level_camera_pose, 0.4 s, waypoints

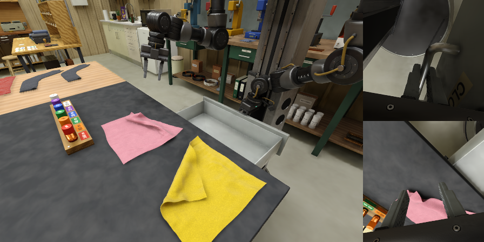R -134 251 707, -21 96 -17, 97 23 6, 51. L 301 491 689, -19 98 4, -76 -12 -64, 12. Base. Camera 1189, -1 57 82, 100 2 0
R467563427479596483597523506051 L575623422481598504424488436012 B500500500

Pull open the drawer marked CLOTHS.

L576623423484599504423489437026
